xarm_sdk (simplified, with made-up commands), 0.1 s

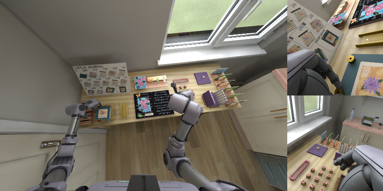R 455 -232 1152, 42 8 -90, 18 -98 0, 96, tips 15 -12 123, 26 105 124, 5 106 125, -16 106 122, -40 102 103. L 437 404 887, 1 0 -100, -80 60 0, 3, tips 17 -33 124, 21 -57 125, 5 -45 62, -12 -43 55, -28 -40 51. Base. Camera 216 0 1722, 37 0 -93, 1 -100 0
right.set_servo_cartesian([455.2, -232.2, 1151.8, -179.9, -25.4, 10.4])
right.set_gripper_position(850)
right.move_thumb(15.0, -12.0, 123.1)
right.move_index(25.9, 105.4, 124.4)
right.move_middle(5.0, 106.3, 125.3)
right.move_ring(-16.1, 106.2, 121.7)
right.move_little(-39.7, 102.0, 103.2)
left.set_servo_cartesian([437.0, 404.3, 887.4, -179.8, 0.3, -127.0])
left.set_gripper_position(31)
left.move_thumb(16.6, -32.6, 123.7)
left.move_index(21.3, -56.9, 125.4)
left.move_middle(5.0, -45.3, 62.5)
left.move_ring(-11.8, -42.9, 55.4)
left.move_little(-27.7, -39.8, 50.5)
base.move(0.0, 0.0, 0.0)

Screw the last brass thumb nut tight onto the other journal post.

right.set_servo_cartesian([455.2, -232.0, 1151.8, -179.9, -25.4, 10.4])
left.set_servo_cartesian([436.9, 404.4, 887.6, -180.2, 0.0, -133.5])
left.set_gripper_position(0)
left.move_thumb(19.6, -63.6, 109.7)
left.move_index(18.3, -26.4, 108.0)
left.move_middle(5.0, -45.4, 62.4)
left.move_ring(-11.6, -42.1, 56.0)
left.move_little(-27.7, -39.9, 50.5)
base.move(0.0, -0.1, 0.0)
